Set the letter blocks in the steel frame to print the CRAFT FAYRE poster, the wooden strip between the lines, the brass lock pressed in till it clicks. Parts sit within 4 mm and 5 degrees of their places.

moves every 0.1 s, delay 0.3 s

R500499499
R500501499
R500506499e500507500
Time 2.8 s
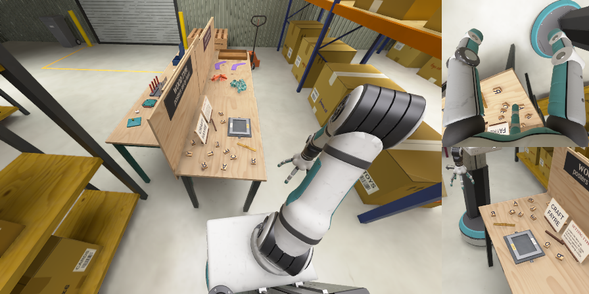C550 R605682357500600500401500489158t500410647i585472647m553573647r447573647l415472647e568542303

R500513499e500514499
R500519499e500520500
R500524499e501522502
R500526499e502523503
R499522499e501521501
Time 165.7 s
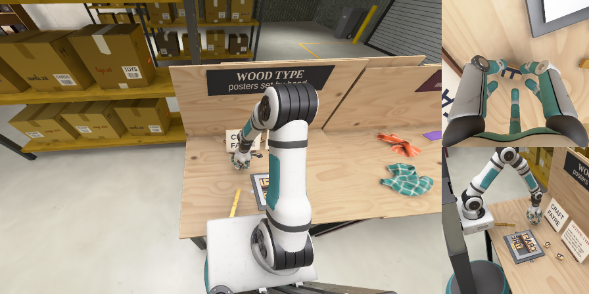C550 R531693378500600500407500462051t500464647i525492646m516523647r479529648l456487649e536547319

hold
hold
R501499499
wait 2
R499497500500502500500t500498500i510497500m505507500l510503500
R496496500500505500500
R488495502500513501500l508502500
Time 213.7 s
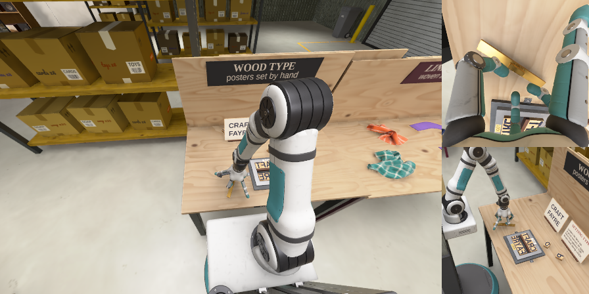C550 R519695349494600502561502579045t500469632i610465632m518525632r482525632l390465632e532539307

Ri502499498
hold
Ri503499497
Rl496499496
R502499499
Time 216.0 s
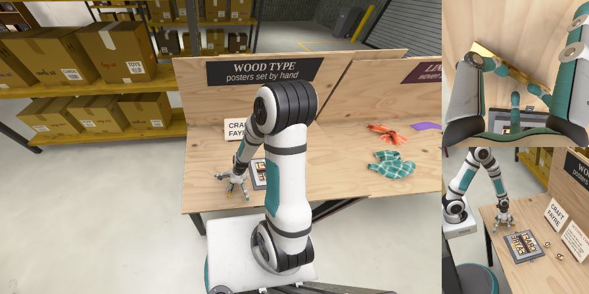C550 R519702349493600503561502580046t500469633i612463630m518525633r482525632l387463629e531543313

hold
R501499499
hold
Rm499498500r501499500
Rt500503500m497496500r503496500
Rm497496500
Rt500503500m497496500r503496500
Rt500501500m497496500r503496500
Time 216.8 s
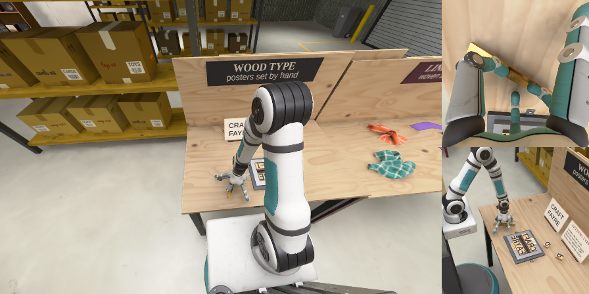C550 R519704349494600503561502580045t500469633i611464631m518524633r482524632l387463629e530545315

Rm500500499
Rm500500499r503496500
Rr503496500
Rr503496500
Rr503496500
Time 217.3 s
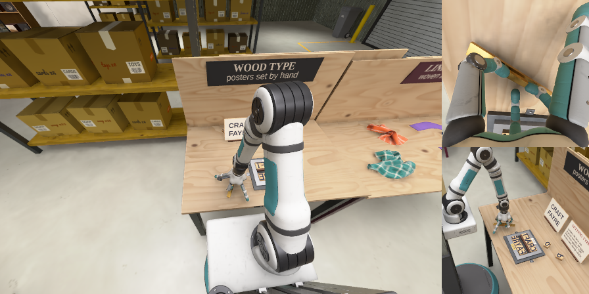C550 R519704349494600503561502580036t500471633i611464631m515521633r487518632l387463629e530545315

Rr503496500
Rr503496500
Rr503496500
Rr503496500
Rr503496500
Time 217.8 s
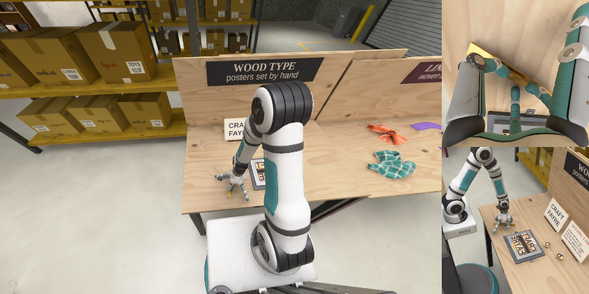C550 R519704349494600503561502580032t500471633i611464631m516522633r491513633l387463629e530545315

Rr503496500
Rr503496500
Rr504495502
Rt500508496i500500499m497495497r503496496l502501502
Rt500514492i498501502m493491493r505494491l505502505
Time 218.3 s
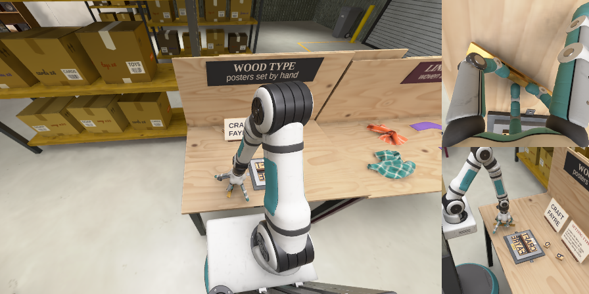C550 R519704349494600503561502580027t500471633i611464631m516522633r495507633l387463629e530545315

Rt500516491i495502505m492489492r505493489l506502505
Rt500512493i494502505m493490493r504495493l506502505
Ri493502505m494489493r505496495l506502505
Ri494502504m494488493r505497495l506502505
Ri494502504l506502505
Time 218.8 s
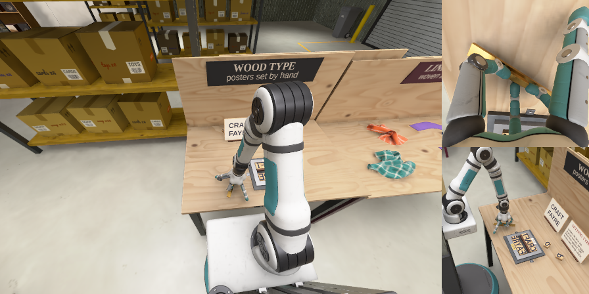C550 R519704349494600503561502580023t500474633i607465634m515523633r496503631l392465633e530545315

Ri505498496l496498496
Ri506498495l495498496
Ri505498495
Ri505498495l495498496
Ri507498494l495499496
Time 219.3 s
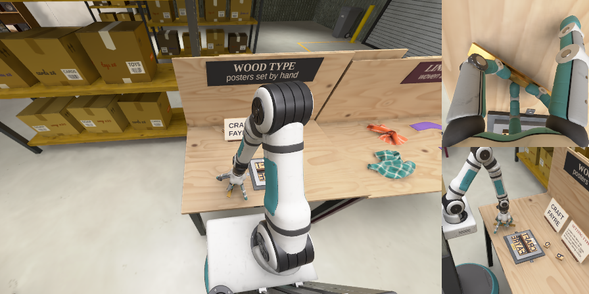C550 R519704349494600503561502579023t500474633i602467638m515523633r496503631l396466637e530545315

Rr505497496l495499496
Rl495499496
hold
hold
hold
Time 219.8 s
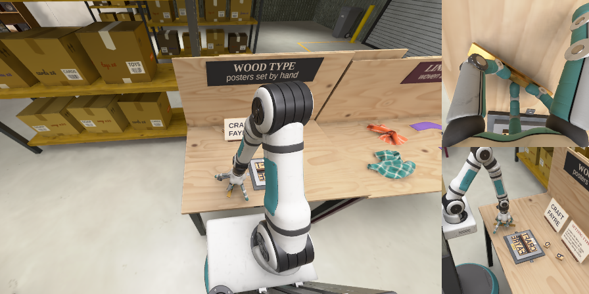C550 R519704349494600503561502579023t500474633i611464630m515523633r496503631l390465632e530545315

R501496499
R501491499499500499500
R501482499499501498500
R503475499499502497500
R512473499499506497500
R522475500499511497500
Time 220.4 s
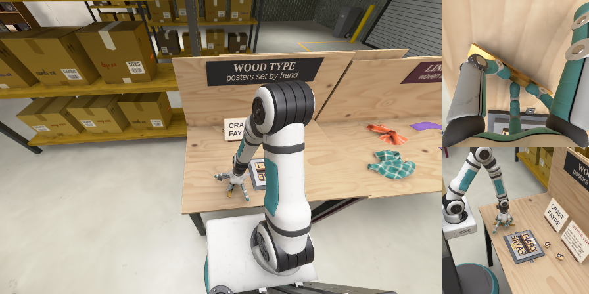C550 R519702349494600502561502580023t500474633i612464630m515523633r496504631l387464629e530544314

R537482500499519498500
R550490499499526499500
R559495498499531499500
R562498498500533499500
R563499499500534499500
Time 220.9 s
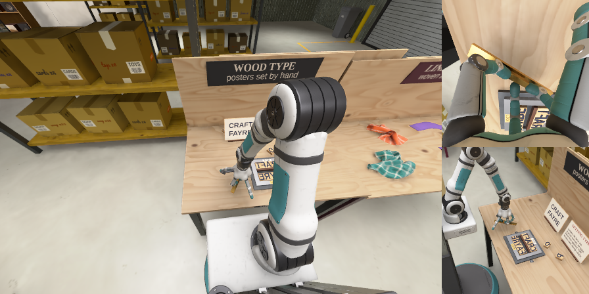C550 R528691349499600501574500568023t500474633i612464630m515523633r496504631l387464629e536537303

R563499499500534500500
R560500498501532500500
R554502498502528500500
R540506499504521500500
R527510499506515500500
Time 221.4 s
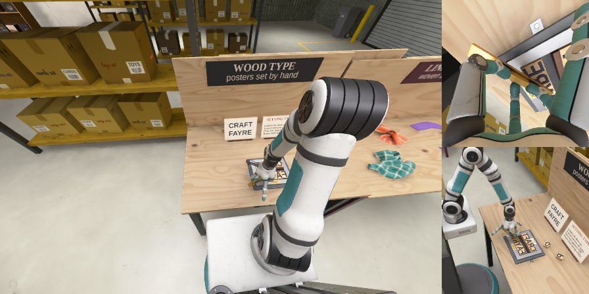C550 R561690349499600500599501513023t500474633i612464630m515523633r496504631l387464629e550537302

R514510499507508500500
R505508498506503500500
R501504499
R500501499502500499500
hold
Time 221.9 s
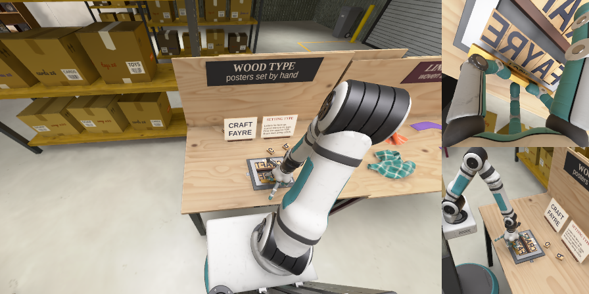C550 R579694348499600508598503478023t500474633i612464630m515523633r496504631l387464629e561540304

hold
hold
hold
hold
hold
hold
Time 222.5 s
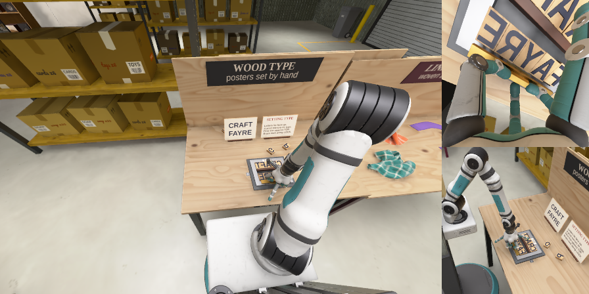C550 R580696348500599511597503478023t500474633i612464630m515523633r496504631l387464629e561540305

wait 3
R499499500
R499501501
R499502504500501500500
R499502507
R499500508
R499499509
R500499508
R500499506
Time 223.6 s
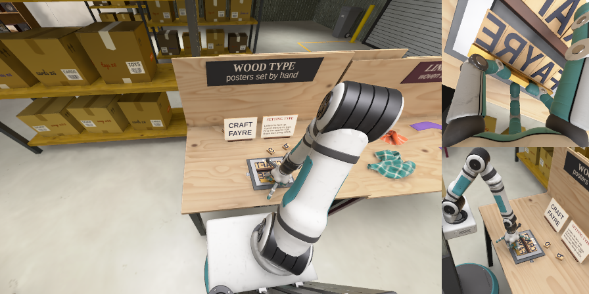C550 R579697351500599511597503477023t500474633i612464630m515523633r496504631l387464629e562541307

R500499504501501499500
R499499502
R499500500501500498500
R499500500
R499500499
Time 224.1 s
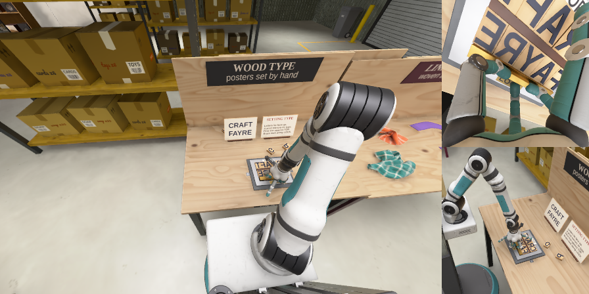C550 R579698355501599512597502476023t500475633i612464630m516523634r497504631l387464629e561543309

R499500499500500500500
R500501499500500501500
R500502499
R501503499500500501500
R501504498
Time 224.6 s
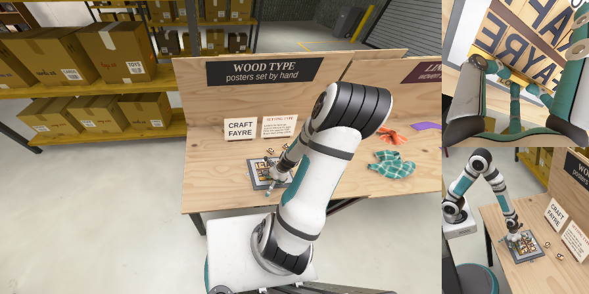C550 R578698355502599512597501476023t500475633i612464630m516523634r497504631l387464629e561543310

hold
R500500499
hold
hold
R500500499
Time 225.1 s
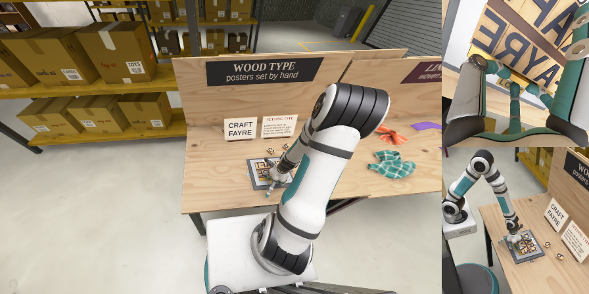C550 R579701354501599512597502476023t500475633i612464630m516523633r496503631l387464629e562544311

R500502499
R500504499
R500507499
R500509499
R500511499m494489494l497499497
R500511499499500501500
hold
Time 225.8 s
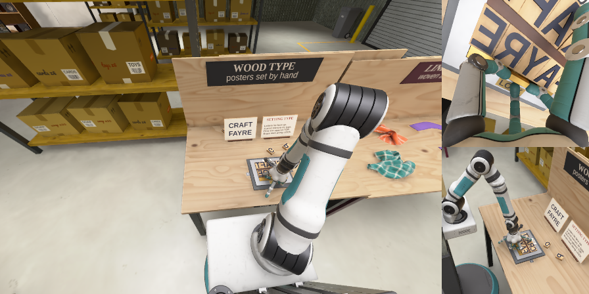C550 R579701355501599512597502476023t500474632i612464630m516523633r496503630l387464629e563545312

R500506499l498499497
R500502499
R500499499m495492497l499499499
R500496499
R500496499
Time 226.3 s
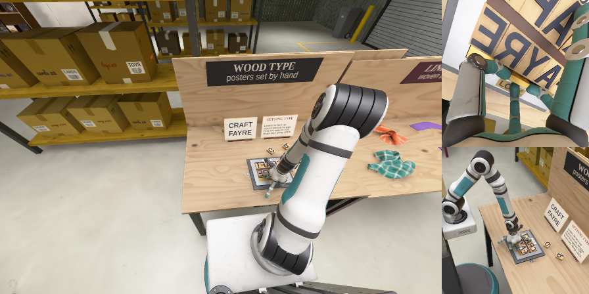C550 R579701355500599513597503476023t500474631i612464630m516523632r496503630l385463626e563545313

R500496499
Rl499500499
hold
hold
Rt500505497m497495498r502498498
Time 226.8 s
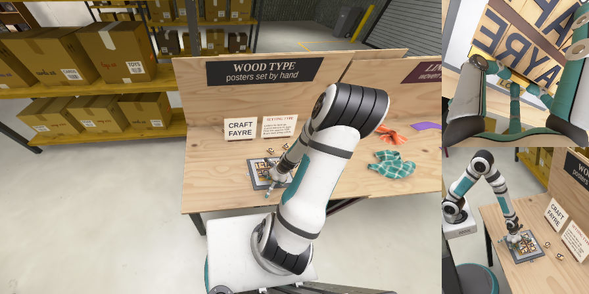C550 R578701354500599511597503476023t500476632i612464630m516524634r496503631l383462625e562544311

R501497500t500499500m500499500r500500501l501500501
Rm500501500r500501500
Rm501501500r500501500
R500498499t500499499r499502499
Rm501501499
Rt500495499m503504501r497505500
R500498499t500496500r494509501l502501502
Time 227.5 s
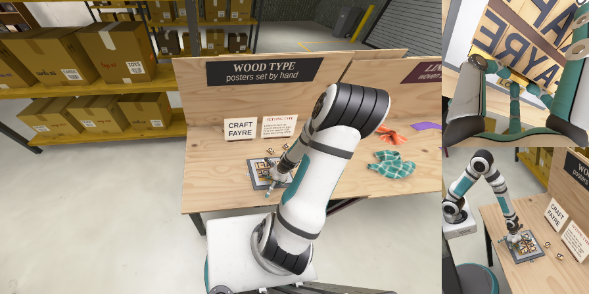C550 R579700355500599512597503476025t500474633i612464630m516525634r496504631l383462625e562544311

R500496499t500498500m502501500r493511501l503501503
R500494499t500501501i501500500m500499499r492512502
R500490499t500502500m499498498r493511501
R499485499t500502500m499497499r495507501l501500501
R498479501m499497499
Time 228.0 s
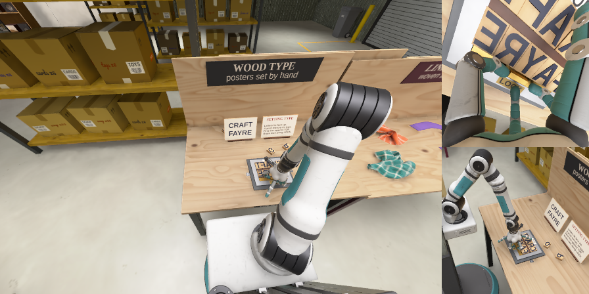C550 R579699355500599512597503476038t500470632i612464630m519528634r490513631l386463628e562544310

R495474503499500500500m498497499
R490470506497500500500
R486468510496500500500m498498500
R482466514496500500500
R480465516496500500500
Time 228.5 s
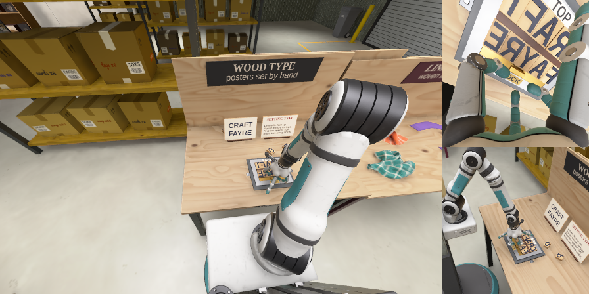C550 R577689356500599511597502476040t500472632i613464629m517524633r484522632l387463628e558539303

R480466516496500500500
R481470514496500501500
R486477510497500501500
R491484507498500501500
R495491504
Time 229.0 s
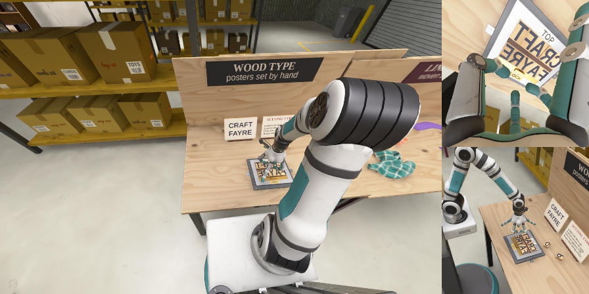C550 R567670364501600503597500476039t500472632i613464629m516522633r484522633l387463629e550534295

R498496501499500500500
R500498500
hold
hold
hold
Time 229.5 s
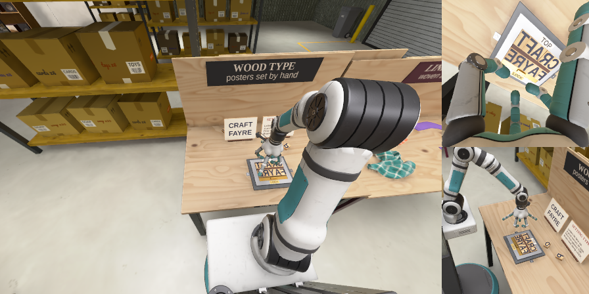C550 R563664367500600500597500476039t500472632i613464629m516522633r484522633l387463629e547533293

hold
hold
hold
hold
hold
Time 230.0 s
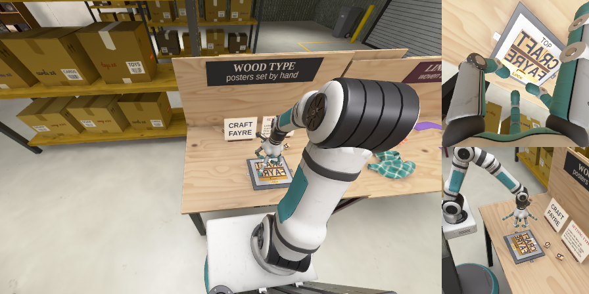C550 R563664367500600500597500476039t500472632i613464629m516522633r484522633l387463629e547533293

hold
hold
hold
hold
hold
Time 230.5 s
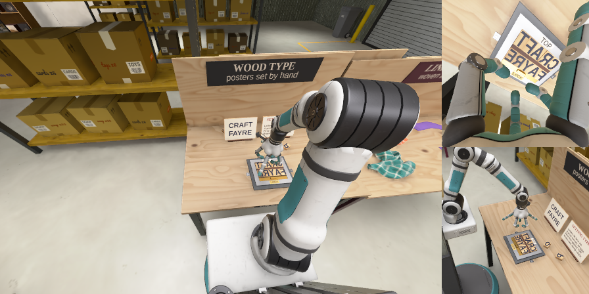C550 R563664367500600500597500476039t500472632i613464629m516522633r484522633l387463629e547533293

done
